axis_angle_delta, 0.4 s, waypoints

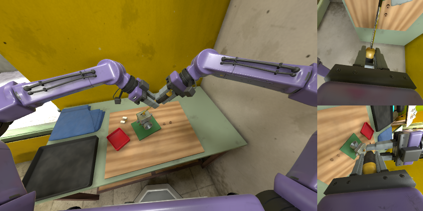R 460 -39 320, 0 69 -72, -1 72 69, 30. L 460 -12 298, -1 -68 -73, 100 0 -1, 26. Base. Camera 129 -5 640, 67 -4 -74, -7 -100 0

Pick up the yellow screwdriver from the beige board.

right position: 0.0 0.0 0.0; rotation: -0.02 0.41 -0.91 0.8; gripper: 0.0
left position: 0.0 0.1 0.1; rotation: 0.29 -0.85 0.43 0.9; gripper: 5.0
base: 0.0 0.0 0.0
